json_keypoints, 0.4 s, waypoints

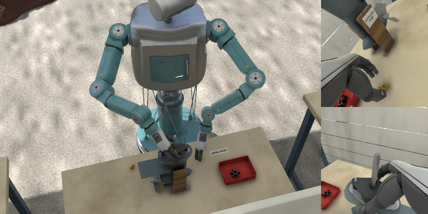R 632 1 291, -12 54 -83, 98 19 -2, 86, tips 15 -4 124, 23 96 126, 7 97 125. L 496 132 50, 0 0 -100, -97 25 0, 44, tips 15 -17 125, 24 -77 125, 7 -77 125. Base. Camera 1617 -44 1711, -66 -1 -75, 3 100 -4
{"right": {"points": [646.2, -64.7, 390.4, 580.3, -9.3, 291.5, 684.0, 10.5, 289.8], "thumb": [15.1, -3.7, 124.4], "index": [23.5, 96.3, 125.7], "middle": [6.7, 97.4, 125.3]}, "left": {"points": [495.6, 132.0, 170.0, 464.5, 139.8, 49.9, 526.8, 123.5, 50.0], "thumb": [15.3, -17.4, 124.5], "index": [23.8, -76.5, 125.3], "middle": [6.6, -77.1, 125.2]}, "base": [0.0, 0.0, 0.000]}

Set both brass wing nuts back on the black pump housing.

{"right": {"points": [653.2, -98.2, 451.4, 587.4, -42.6, 352.7, 690.8, -22.8, 351.0], "thumb": [15.2, -4.2, 124.4], "middle": [6.6, 96.8, 125.3]}, "left": {"thumb": [15.4, -16.7, 125.0], "index": [24.0, -76.7, 125.3], "middle": [6.5, -77.2, 125.1]}, "base": [0.0, -0.1, 0.000]}
